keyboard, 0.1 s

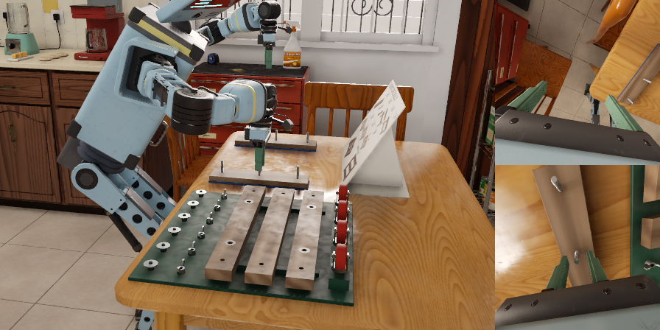R 45 519 1489, 0 100 1, -18 1 -98, 34. L 89 319 2171, 0 100 0, 2 0 -100, 110. Base. Camera 1338, 1 33 94, 100 -2 0

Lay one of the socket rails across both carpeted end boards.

R> d2 r13 s5
